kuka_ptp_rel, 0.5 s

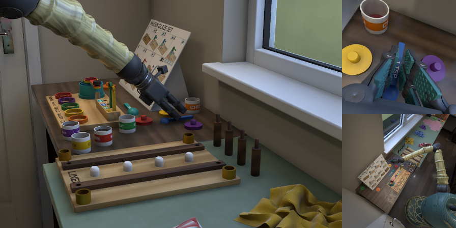R joints 132 55 27 107 -128 -35 -100, 849 -446 34, 70 -8 -71, -11 -99 0, 12. Torso joints 504. Base. Camera 89 -1734 497, 47 83 -30, 87 -50 0

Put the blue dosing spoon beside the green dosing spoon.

PTP_REL {A1 6.02, A2 -5.79, A3 -3.74, A4 -1.84, A5 28.67, A6 -2.14, A7 -18.72}
GRIP(7.4)
